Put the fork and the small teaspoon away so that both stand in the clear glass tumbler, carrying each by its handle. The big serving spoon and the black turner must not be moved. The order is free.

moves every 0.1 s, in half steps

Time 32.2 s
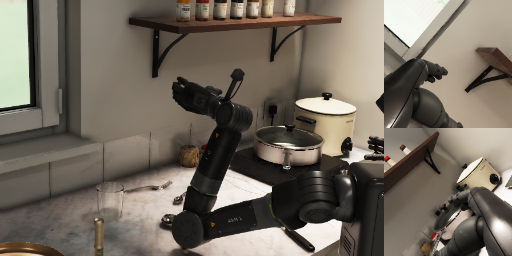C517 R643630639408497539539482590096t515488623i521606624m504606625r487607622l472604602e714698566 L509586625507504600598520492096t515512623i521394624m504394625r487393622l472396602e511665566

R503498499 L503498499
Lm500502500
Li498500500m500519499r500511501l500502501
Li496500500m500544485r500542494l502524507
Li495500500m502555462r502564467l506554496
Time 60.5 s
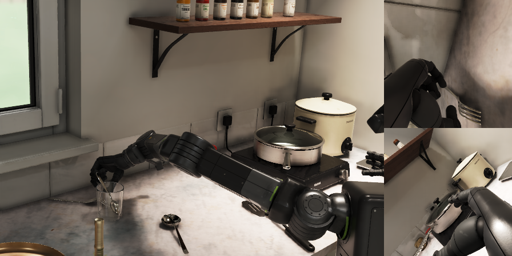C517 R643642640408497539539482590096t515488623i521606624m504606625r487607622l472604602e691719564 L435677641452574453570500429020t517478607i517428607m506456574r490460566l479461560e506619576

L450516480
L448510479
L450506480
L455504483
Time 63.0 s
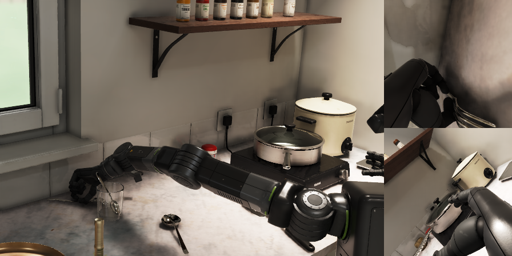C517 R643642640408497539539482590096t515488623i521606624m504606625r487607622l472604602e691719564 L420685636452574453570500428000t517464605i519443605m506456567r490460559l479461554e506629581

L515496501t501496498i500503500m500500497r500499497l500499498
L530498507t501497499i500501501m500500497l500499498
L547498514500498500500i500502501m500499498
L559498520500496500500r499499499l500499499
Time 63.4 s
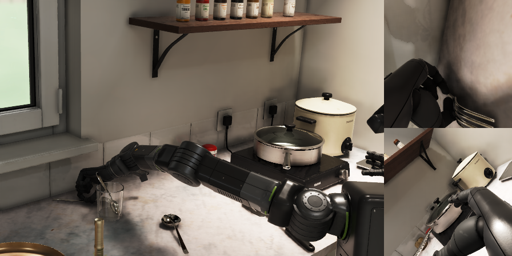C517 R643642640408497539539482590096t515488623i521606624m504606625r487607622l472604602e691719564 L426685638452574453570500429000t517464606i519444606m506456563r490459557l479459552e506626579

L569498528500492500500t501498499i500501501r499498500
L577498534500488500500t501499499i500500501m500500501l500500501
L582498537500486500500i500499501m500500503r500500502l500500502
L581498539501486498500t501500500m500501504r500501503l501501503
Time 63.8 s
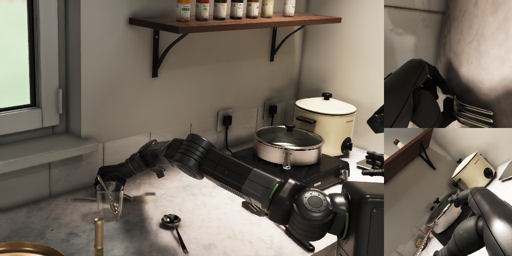C517 R643642640408497539539482590096t515488623i521606624m504606625r487607622l472604602e691719564 L440685645456574450575501434000t517464606i519443607m506456565r490458558l478459553e509623583

L580496538501486498500i500498501m500501504r500501504l501501503
L580496538500486500500m500500504l501501503
L579496540500486500500i499500500m500500503r500501503
L577496539498488499500i499500500m500500503l500500502
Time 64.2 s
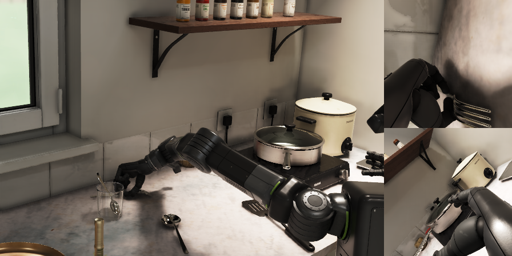C517 R643642640408497539539482590096t515488623i521606624m504606625r487607622l472604602e691719564 L455685653461575446581501441000t517464606i518442607m506456570r490459562l479460556e515621592

L568496534498488499500
L559496529500490500500m500500502r500500501
L546496524500492500500t500501500r500500501l500500501
L534496516500494500500
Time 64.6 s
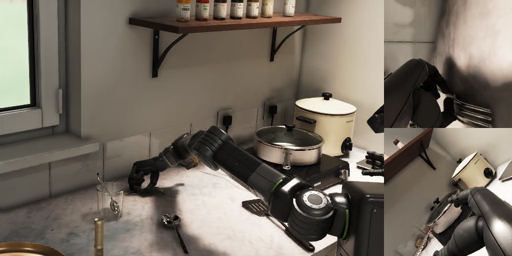C517 R643642640408497539539482590096t515488623i521606624m504606625r487607622l472604602e691719564 L466685659464574444584500446000t517464606i518442607m506457572r490460564l478460557e522622599

L520496509m500500501r500500501
hold
Lt501502500i500498500m500500501r500500501l501501501
Lt500505500i499494500m500500502r500500501
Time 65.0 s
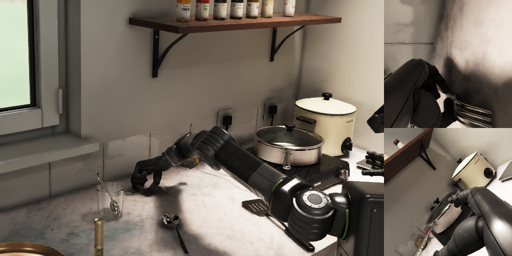C517 R643642640408497539539482590096t515488623i521606624m504606625r487607622l472604602e691719564 L467685659465574443585500447002t517466606i518441608m506457573r490460565l479461558e524622601

Lt500507501i499493500r500500502l500500501
Lt500506501i499494500l500500501
hold
hold
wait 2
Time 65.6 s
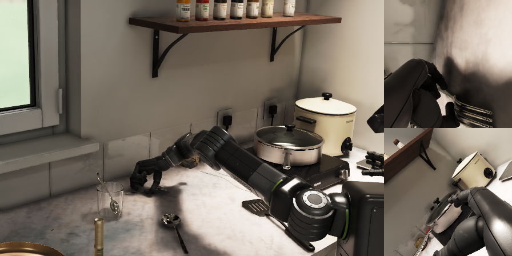C517 R643642640408497539539482590096t515488623i521606624m504606625r487607622l472604602e691719564 L467685659465574443585500447012t517472607i517433608m506457574r490460566l479461560e524622601

hold
L502496496
hold
hold
L502496496
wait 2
L501486498505506496500
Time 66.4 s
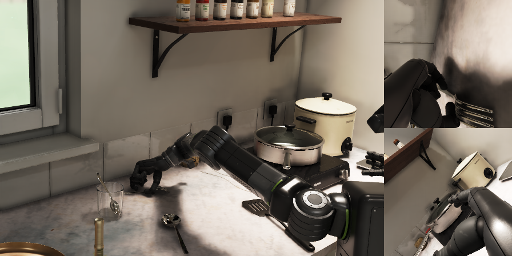C517 R643642640408497539539482590096t515488623i521606624m504606625r487607622l472604602e691719564 L467685659465574443585500447012t517472607i517433608m506457574r490460566l479461560e523622600

L499476497508512489500
L498472495514520482500
L497478494516524479500
L496482495517528477500
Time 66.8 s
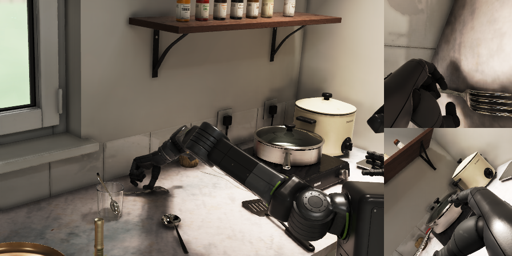C517 R643642640408497539539482590096t515488623i521606624m504606625r487607622l472604602e691719564 L467681659467583455577496436012t517472607i517433608m506457574r490460566l479461560e517617592

L496484495518528475500
L496484495519528476500
L494484494519528476500
L492486494518528478500
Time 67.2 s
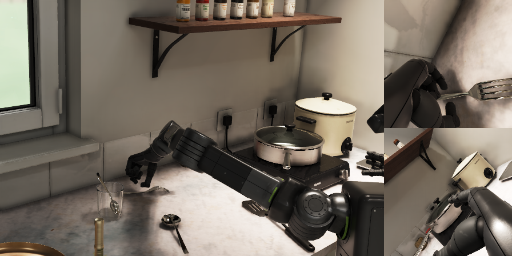C517 R643642640408497539539482590096t515488623i521606624m504606625r487607622l472604602e691719564 L466679659474592471562493422012t517472607i517433608m506457574r490460566l479461560e508617579

L490488493518528475500
L489490492518528475500
L489490492518528475500
L489494492519528476500
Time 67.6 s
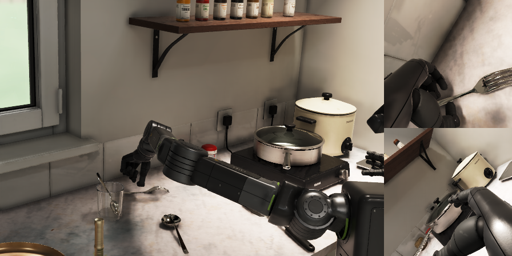C517 R643642640408497539539482590096t515488623i521606624m504606625r487607622l472604602e691719564 L464678659485598486545494411012t517472607i517433608m506457574r490460566l479461560e502622569

L489494492518528478500
L487496491518528478500
L487496491517526477500
L490498493513518484500
